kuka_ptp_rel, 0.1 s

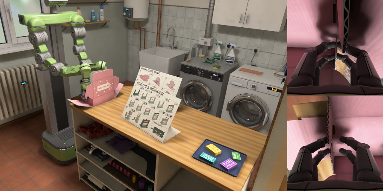R joints -12 7 46 55 51 -137 -23, 549 -101 899, 0 0 -100, 6 100 0, 24, tips 19 -21 146, 18 19 145, -18 19 145, -18 -21 146. L joints -10 -3 35 78 28 -99 -54, 600 114 889, 46 -4 -89, 7 100 0, 0, tips 18 10 142, 18 -5 141, -18 -6 140, -18 9 142. Torso joints 749. Base. Camera 1943 -1141 1739, -56 71 -43, 78 63 4

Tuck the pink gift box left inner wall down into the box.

R: PTP_REL {A1 0.10, A2 0.00, A3 -0.05, A4 0.03, A5 -0.04, A6 0.05, A7 -0.14}
R: GRIP(3.8)
R: SET_thumb({thumb_x 0.0, thumb_y 6.3, thumb_z -2.5})
R: SET_index({index_x 0.0, index_y -8.2, index_z -3.5})
R: SET_middle({middle_x 0.0, middle_y -8.2, middle_z -3.5})
R: SET_ring({ring_x 0.0, ring_y 8.6, ring_z -3.5})
